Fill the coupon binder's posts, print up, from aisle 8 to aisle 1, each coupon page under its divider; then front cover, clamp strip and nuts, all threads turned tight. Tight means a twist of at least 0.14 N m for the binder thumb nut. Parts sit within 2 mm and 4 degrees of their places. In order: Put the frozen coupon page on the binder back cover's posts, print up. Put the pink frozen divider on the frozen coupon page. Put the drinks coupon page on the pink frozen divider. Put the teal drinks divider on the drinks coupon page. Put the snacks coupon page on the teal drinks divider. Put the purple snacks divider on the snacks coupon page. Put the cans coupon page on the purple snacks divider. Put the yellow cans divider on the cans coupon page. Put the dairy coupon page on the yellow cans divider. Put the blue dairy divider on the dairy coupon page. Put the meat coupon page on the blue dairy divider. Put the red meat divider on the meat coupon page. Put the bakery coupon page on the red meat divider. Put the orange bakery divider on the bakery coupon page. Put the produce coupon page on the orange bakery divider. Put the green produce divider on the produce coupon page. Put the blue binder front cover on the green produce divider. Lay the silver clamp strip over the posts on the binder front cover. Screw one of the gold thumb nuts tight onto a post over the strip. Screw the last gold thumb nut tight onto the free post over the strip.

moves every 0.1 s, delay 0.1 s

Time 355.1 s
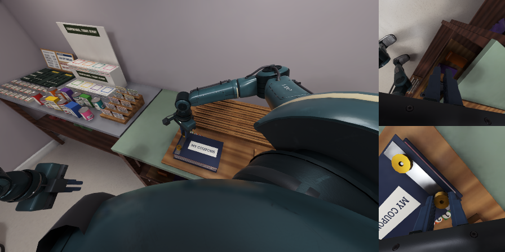C548 R493633354500600500436500577023e563551343 L405615286509596526500474596007e372528211 E465549

hold
hold
R500500500500522500504
R500500500500545500500
R500500501500555500500
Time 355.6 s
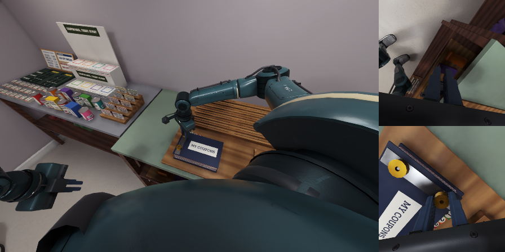C548 R493633354500600500462500593023e563552343 L405615286509596526500474596007e372528211 E465549

R500500501500556500500
R500500501500556500500e501503499
R500500501500557500500
R500500501500556500500
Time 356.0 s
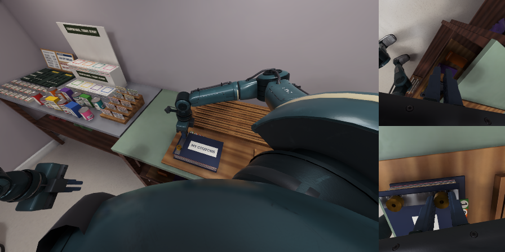C548 R493633354500600500542500591024e564554342 L405615286509596526500474596007e372528211 E465549

R500500501500556500500e500503499
R500500502501557500500
R500500502501557500500
R500500502500556500500
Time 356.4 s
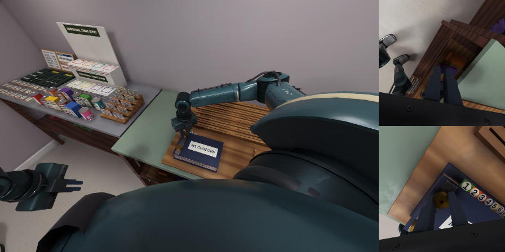C548 R493633354500600500595500532024e565556342 L405615286509596526500474596007e372528211 E465549

R500500502500556500500e500503499
R501500502501556499500
R501500502501556499500
R501500502500557500500
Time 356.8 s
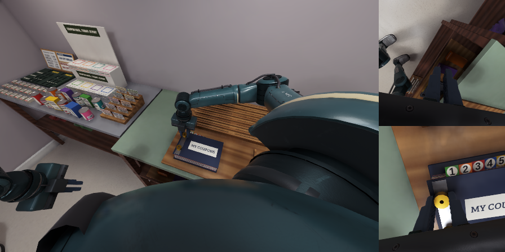C548 R493633353500600500588500453024e565558341 L405615286509596526500474596007e372528211 E465549

R501500502500557500500e501504499
R501500502501556499500
R501500502501552499500
R501500502500534500500
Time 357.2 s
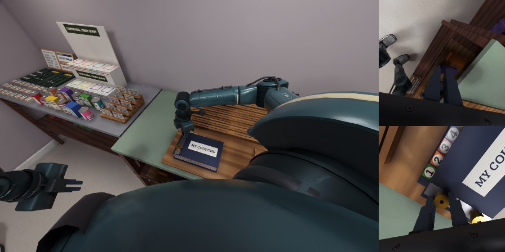C548 R493633354500600500527500404024e565559340 L405615286509596526500474596007e372528211 E465549

R502500501500513500500
hold
hold
R501500501500477500510
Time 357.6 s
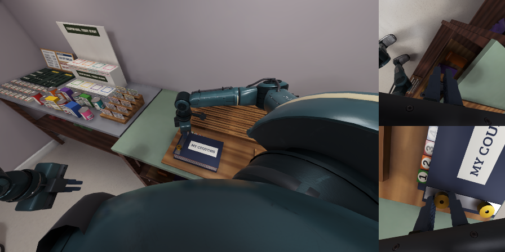C548 R493633354500600500516500401023e565560340 L405615286509596526500474596007e372528211 E465549

R501500501500454500500e499494502
R501500501500443500500
R500500500500443500500
R501500500500444500500e499495502
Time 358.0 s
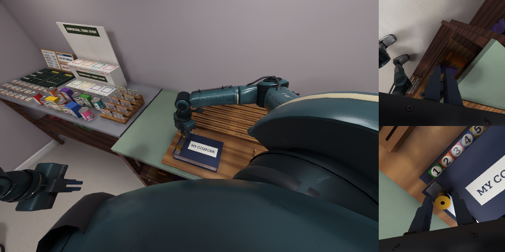C548 R493633354500600500578500437033e565558341 L405615286509596526500474596007e372528211 E465549

R500500500500444500500
R500500500500443500500
R500500500500443500500e498492503
R500499500500443500500
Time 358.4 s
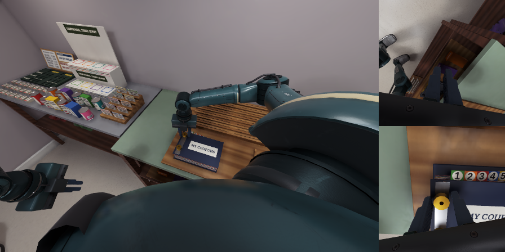C548 R493633354500600500597500525033e565556342 L405615286509596526500474597007e372528211 E465549

R500500500500444500500
R500501499500444500500
R500500500500443500500
R500499500500443500500e498494502
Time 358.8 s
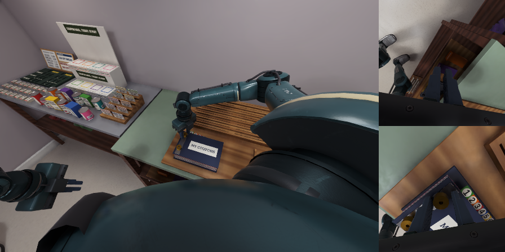C548 R493633354500600500556500583033e564554342 L405615286509596526500474596007e372528211 E465549

R500500500500444500500
R500500500500444500500
R500500500500443500500
R500499500500443500500e498494502
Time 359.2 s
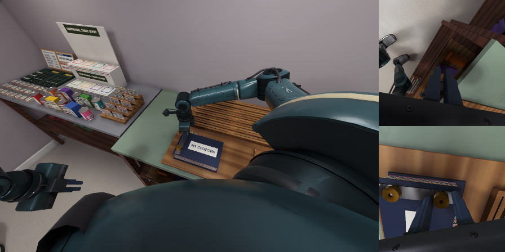C548 R493633354500600500477500597033e564552343 L405615286509596526500474596007e372528211 E465549

R500500500500444500500
R500500500500443500500
R500500500500443500500
R500500500500443500500e497494502
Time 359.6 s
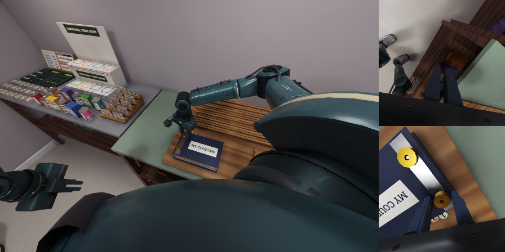C548 R493633354500600500413500549033e563551343 L405615286509596526500474597007e372528211 E465549

R500500500500444500500
R500500500500444500500
R500500500500444500500
R500500500500443500500
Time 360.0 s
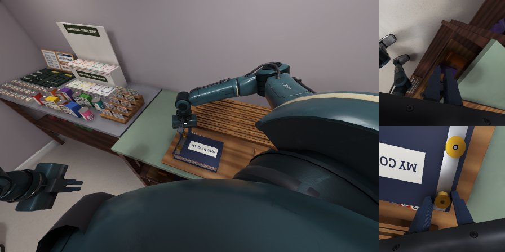C548 R493633354500600500405500470033e562549344 L405615286509596526500474596007e372528211 E465549

R500500500500443500500e497493502
R500500500500443500500
R500499500500447500500
R500500499500466500500
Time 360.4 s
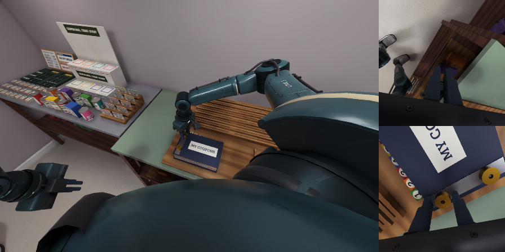C548 R493633354500600500462501407033e562547344 L405615286509596526500474596007e372528211 E465549

hold
hold
hold
R500500501500501500486
R500500501500506500500
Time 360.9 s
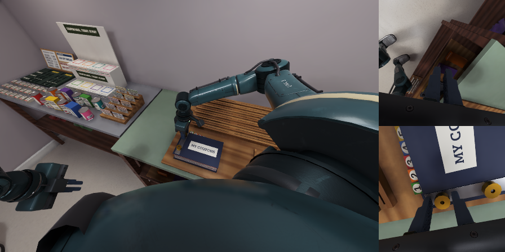C548 R493633354500600501466501406033e562547344 L405615286509596526500474596007e372528211 E465549

R500500500500525500500
R500500501500545500500
R500500501500554500500
R501500501500557500494e500500500
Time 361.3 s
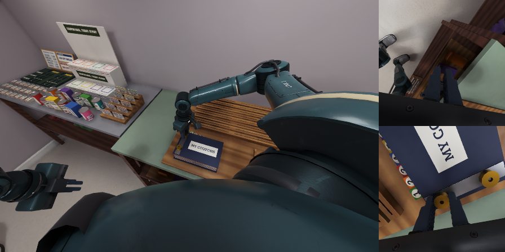C548 R493633354500600500429500429024e562548344 L405615286509596526500474596007e372528211 E465549

R501500501500557500500
R501500501500557499500
R501500501500557499500
R501500501500556500500
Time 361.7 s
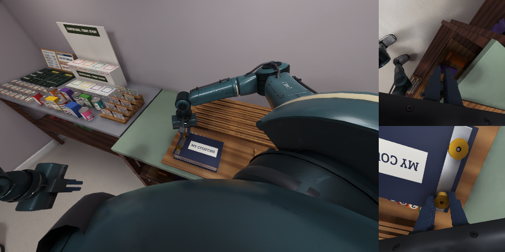C548 R493633354500600500400500504024e563549344 L405615286509596526500474596007e372528211 E465549

R501500501500557499500
R501500501500557499500
R501500501501557499500e502502499
R501500501501557499500
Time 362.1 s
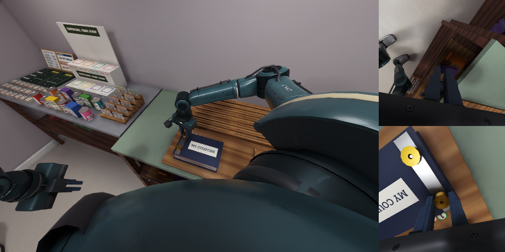C548 R493633354500600500435500576024e563551343 L405615286509596526500474596007e372528211 E465549

R501500501500557500500
R501500501500557500500e501503499
R501500501500557499500
R501500501500557499500
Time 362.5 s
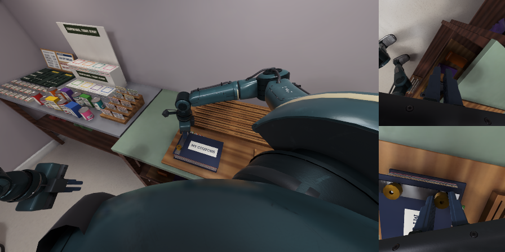C548 R493633354500600500512500599024e564553343 L405615286509596526500474596007e372528211 E465549

R501500501500557500500
R501500501500557500500e501503499
R501500501500557499500
R501500501500557500500
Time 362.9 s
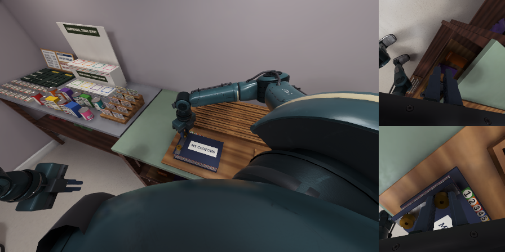C548 R493633354500600500581500559024e564555342 L405615286509596526500474596007e372528211 E465549

R501500501501557500500
R501500501501557499500e500503499
R501500501500557499500
R501500501500557500500
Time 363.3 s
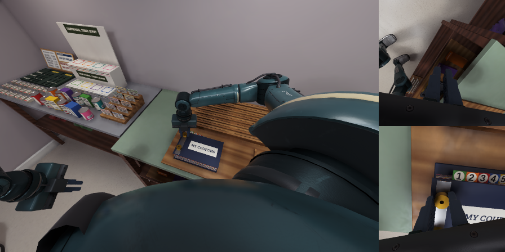C548 R493633354500600500595500470024e565557341 L405615286509596526500474596007e372528211 E465549

R501500501501557500500
R501500501501557500500e500503499
R501500501500556500500
R501500501500553500500
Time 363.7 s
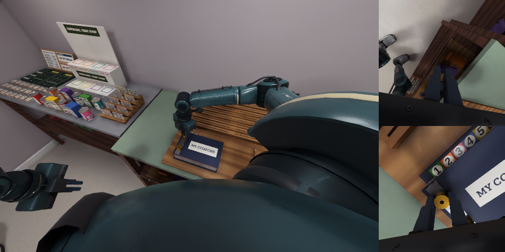C548 R493633354500600500552500414023e565559340 L405615286509596526500474596007e372528211 E465549

R501500501500534499500
hold
hold
R500500501501500500500
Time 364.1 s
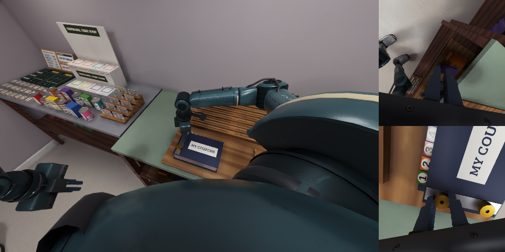C548 R493633354500600500513500401024e565560340 L405615286509596526500474596007e372528211 E465549

hold
hold
R501500501500477500510
R500500501500454500500
R500500501500443500500e499492503
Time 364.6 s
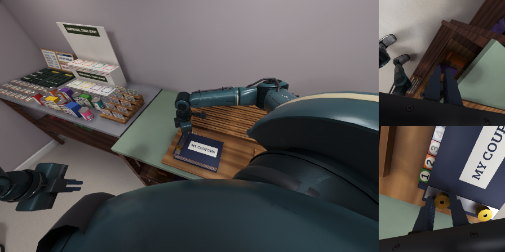C548 R493633354500600500543500410033e565559340 L405615286509596526500474596007e372528211 E465549

R499500499500442500500
R500500500500443500500
R500500500500443500500
R500500500500444500500e500494502
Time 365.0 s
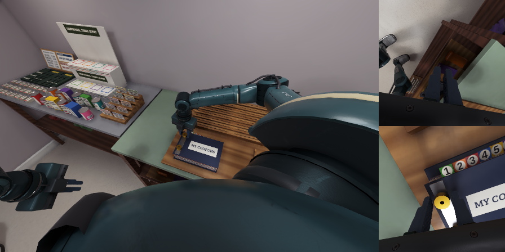C548 R493633354500600500596500472034e565557341 L405615286509596526500474596007e372528211 E465549

R500500499500443500500
R500500500500443500500
R500500500500443500500e499494502
R500499500500443500500
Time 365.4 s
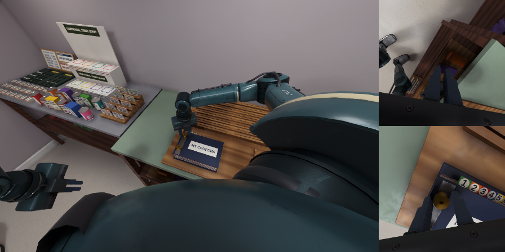C548 R493633354500600501586500552034e564555342 L405615286509596526500474596007e372528211 E465549

R500500500500443500500
R500500500500443500500
R500500500500443499500e498494502
R500500500500443500500
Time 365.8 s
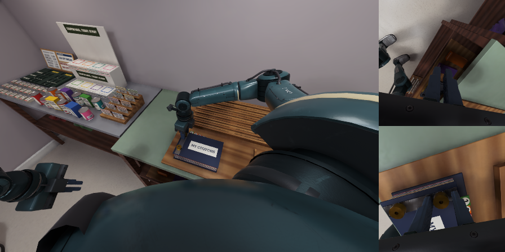C548 R493633354500600500520500598034e564553342 L405615286509596526500474596007e372528211 E465549

R500500500500443500500
R501500500500443500500
R500500500500443500500e497494502
R500500500500444500500
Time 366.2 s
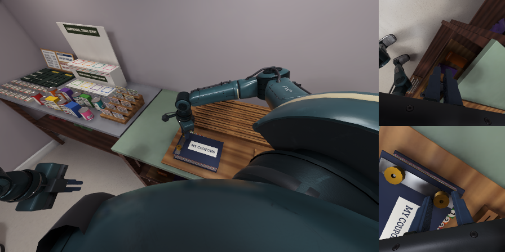C548 R493633354500600500441500580034e563551343 L405615286509596526500474596007e372528211 E465549

R499499500500444500500
R500500499500443500500
R500500500500443500500
R501500500500443500500e497494502
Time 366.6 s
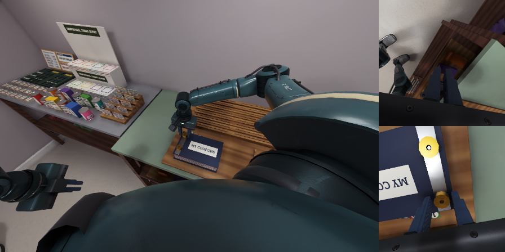C548 R493633354500600500400500501034e563550343 L405615286509596526500474597007e372528211 E465549

R500500500500443500500
R500500500500443500500
R500500500500443500500
R500500500500443500500e497494502
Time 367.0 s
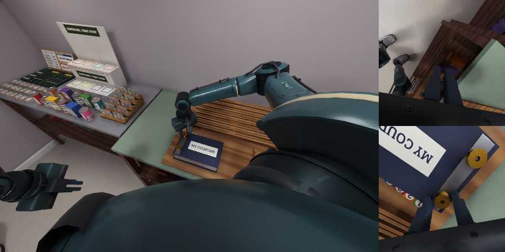C548 R493633354500600500425500434034e562548344 L405615286509596526500474597007e372528211 E465549

R500500500500447500500
R499499500500466500500
R500499500500487500500
R500500500
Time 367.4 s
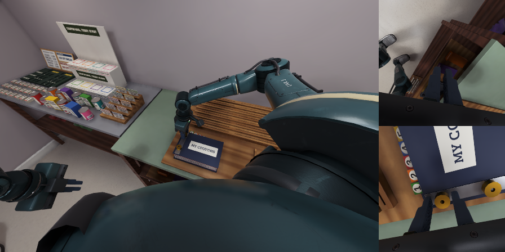C548 R493632354500600500467501406034e561546344 L405615286509596526500474596007e372528211 E465549

hold
R500500500500501500486
R500500500
R500500500500506500500
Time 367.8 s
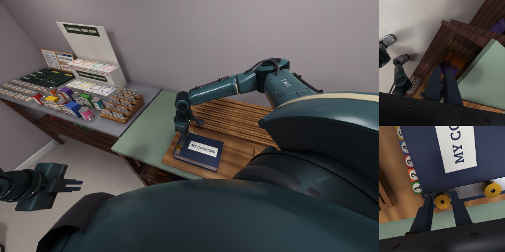C548 R493632354500600500466500406025e561546344 L405615286509596526500474596007e372528211 E465549

R500500501500525500500
R500500501500545500500
R500500501500555500493
R500500501500556500500
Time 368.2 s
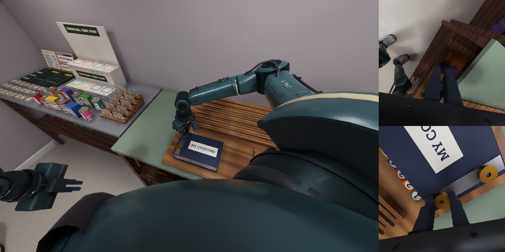C548 R493633354500600500423500436025e562548344 L405615286509596526500474596007e372528211 E465549

R501500501500557500500e502502499
R501501500500556500500
R501501500500556499500
R501501500500557499500
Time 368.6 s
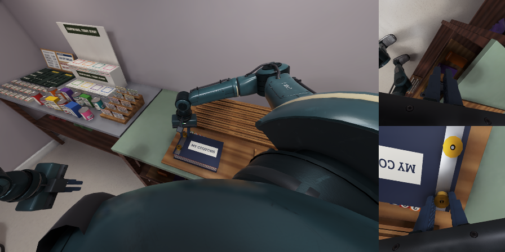C548 R493633354500600500401500514024e563550344 L405615286509596526500474596007e372528211 E465549

R501501500500557500500e502502499
R501501500500557500500
R500501500500557499500
R500501500500557499500
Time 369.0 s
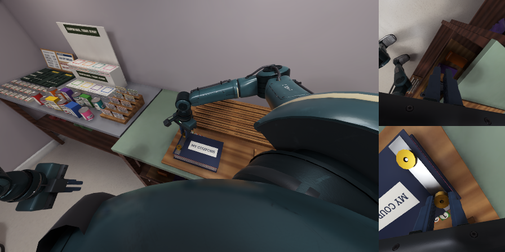C548 R493633354500600500443500582024e563551343 L405615286509596526500474596007e372528211 E465549

R500501501500556500500
R500501501500556500500e502502499
R500501501500557500500
R500501501500557500500
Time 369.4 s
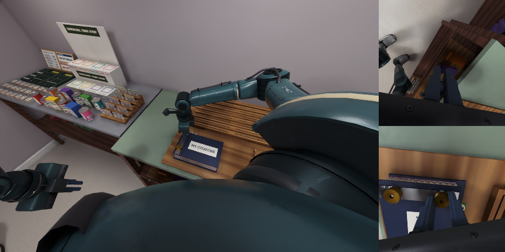C548 R493633354500600500522500597023e564553343 L405615286509596526500474596007e372528211 E465549

R500501501500556500500
R500501501500557500500e501503499
R500501501500557500500
R500501501500557500500
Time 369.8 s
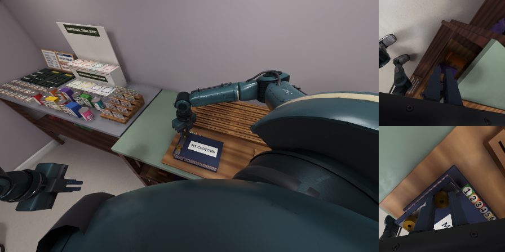C548 R493633354500600500587500550023e564555342 L405615286509596526500474596007e372528211 E465549

R500501501500557500500
R500501501500557500500e500503499
R500501501500557500500
R501501501500557500500
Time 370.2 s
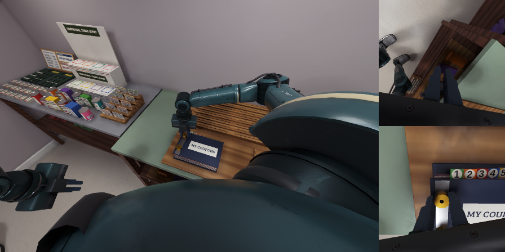C548 R493633354500600500595500470023e565557341 L405615286509596526500474596007e372528211 E465549

R501501501500557500500
R501501501500557499500
R501501501500557499500e499504499
R501501501500553500500
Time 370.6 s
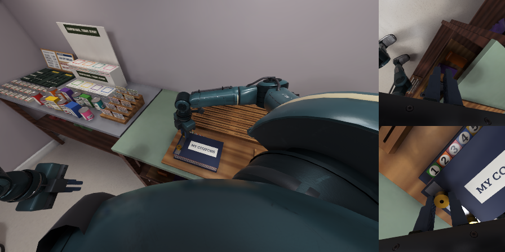C548 R493633354500600500533500406024e565559340 L405615286509596526500474596007e372528211 E465549

R501501501500534500500
hold
hold
hold
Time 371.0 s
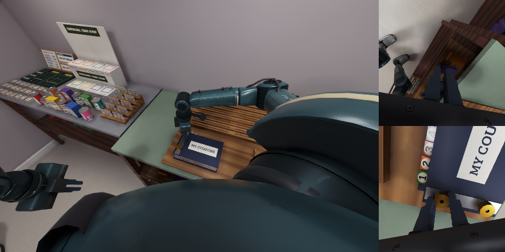C548 R493633354500600500514500401023e565560340 L405615286509596526500474596007e372528211 E465549

R501501501500477500510
R501501501500454500500e499493503
R500500500500443500500
R499499500500443500500
